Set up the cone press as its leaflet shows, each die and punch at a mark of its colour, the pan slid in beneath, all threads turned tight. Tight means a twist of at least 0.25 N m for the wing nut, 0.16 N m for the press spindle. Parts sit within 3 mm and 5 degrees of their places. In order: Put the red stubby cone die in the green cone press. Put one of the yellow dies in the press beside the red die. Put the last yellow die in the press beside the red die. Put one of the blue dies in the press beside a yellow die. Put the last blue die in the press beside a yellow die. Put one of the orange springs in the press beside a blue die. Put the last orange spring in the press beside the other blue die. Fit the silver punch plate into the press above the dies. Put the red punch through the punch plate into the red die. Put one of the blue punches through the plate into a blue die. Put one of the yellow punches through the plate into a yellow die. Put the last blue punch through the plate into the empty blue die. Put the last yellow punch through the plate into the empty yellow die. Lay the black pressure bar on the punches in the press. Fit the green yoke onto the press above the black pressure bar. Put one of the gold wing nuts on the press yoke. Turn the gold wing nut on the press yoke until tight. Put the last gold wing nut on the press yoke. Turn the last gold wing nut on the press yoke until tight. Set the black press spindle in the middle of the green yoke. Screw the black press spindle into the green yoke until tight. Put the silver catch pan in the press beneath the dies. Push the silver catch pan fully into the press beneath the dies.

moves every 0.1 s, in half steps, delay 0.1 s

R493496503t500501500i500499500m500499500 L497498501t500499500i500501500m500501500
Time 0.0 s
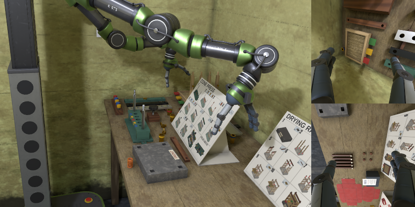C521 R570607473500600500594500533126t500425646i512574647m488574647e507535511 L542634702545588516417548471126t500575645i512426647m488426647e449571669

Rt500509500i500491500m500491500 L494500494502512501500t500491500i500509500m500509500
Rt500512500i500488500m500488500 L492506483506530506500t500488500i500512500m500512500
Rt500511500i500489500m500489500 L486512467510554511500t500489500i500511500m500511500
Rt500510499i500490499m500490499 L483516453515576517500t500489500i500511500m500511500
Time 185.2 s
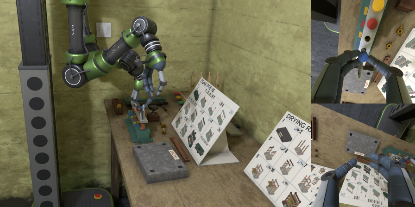C521 R504595524500600500436500577029t500476646i512523646m488523646e425590554 L491637588498600499592503540013t500518644i512485646m488489646e417588645

L500494504
hold
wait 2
L499500502
L499504502
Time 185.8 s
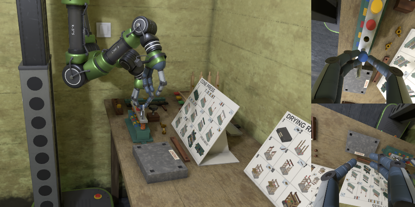C521 R504595524500600500436500577029t500476646i512523646m488523646e425590554 L491636589498600499592503540013t500518644i512485646m488489646e417588645

L499508502
L497512501
L497514501
L497498501
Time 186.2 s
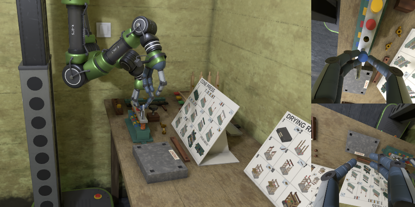C521 R504595524500600500436500577029t500476646i512523646m488523646e425590554 L492637589498600499592503540013t500517644i512485646m488489646e417588645

hold
hold
hold
hold
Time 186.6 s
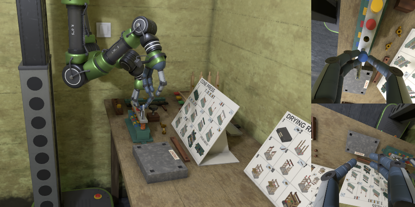C521 R504595524500600500436500577029t500476646i512523646m488523646e425590554 L492637589498600499592503540013t500517644i512485646m488489646e417588645

hold
hold
L498494496
L500492493
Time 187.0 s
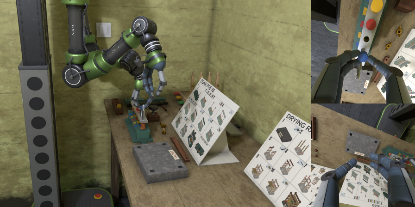C521 R504595524500600500436500577029t500476646i512523646m488523646e425590554 L491637589498600499592503540013t500517644i512485646m488489647e417588645

L500490493
hold
hold
hold
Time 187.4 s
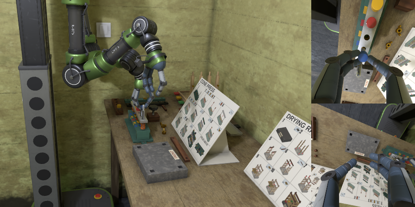C521 R504595524500600500436500577029t500476646i512523646m488523646e425590554 L492636588498600499592503540013t500517644i512485646m488489647e418588644

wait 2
L498504503
L498508503
L498512503
L498514503
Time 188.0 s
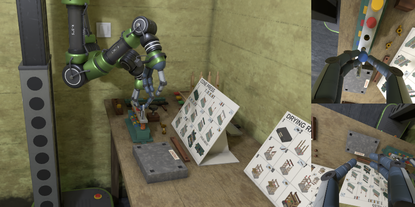C521 R504595524500600500436500577029t500476646i512523646m488523646e425590554 L492637588498600499592503540013t500517644i512485646m488489647e418588644

L496514502
L497498501
hold
hold
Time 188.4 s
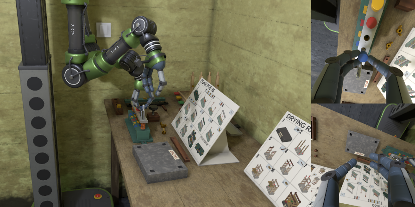C521 R503595524500600500436500577029t500476646i512523646m488523646e425590554 L492637588498600499592503540013t500517644i512485646m488489646e418588644

hold
hold
L496498502i500514495m500511496
hold
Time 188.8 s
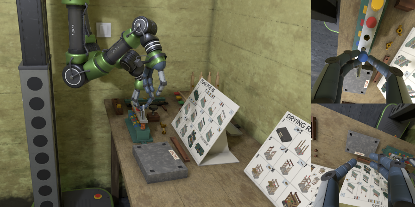C521 R504595524500600500436500577029t500476646i512523646m488523646e425590554 L492637588498600499592503540013t500517644i512485646m488489646e418588644

L496492502
L497484501
hold
hold
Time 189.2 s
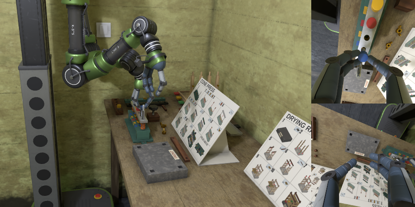C521 R504595524500600500436500577029t500476646i512523646m488523646e425590554 L492636588498600499592503540013t500517644i512485646m488490647e418588644

hold
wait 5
L497502505
L496504507502500501500
hold
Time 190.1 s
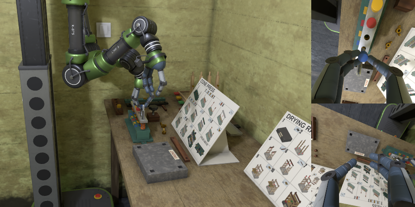C521 R504595524500600500436500577029t500476646i512523646m488523646e425590554 L492635588498600499592503540013t500517644i512485646m488490647e418588644

hold
hold
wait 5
L497502501501500498500
L499506502
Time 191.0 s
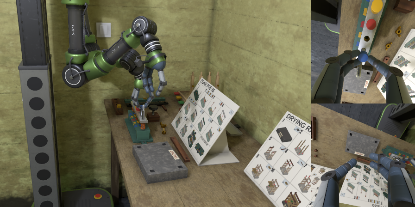C521 R504595524500600500436500577029t500476646i512523646m488523646e425590554 L491636588497600499592503540013t500517644i512485646m488490647e418588644

L499510502
L499512502
L499512502
L497514501
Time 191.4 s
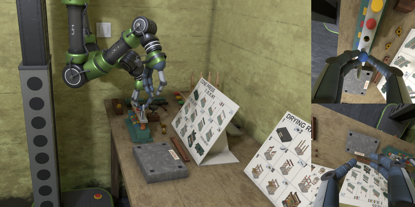C521 R504595524500600500436500577029t500476646i512523646m488523646e425590554 L492637588498600500592502540013t500517644i512485646m488490647e418588644

L497514501
L497514501
L497514501
L498514503
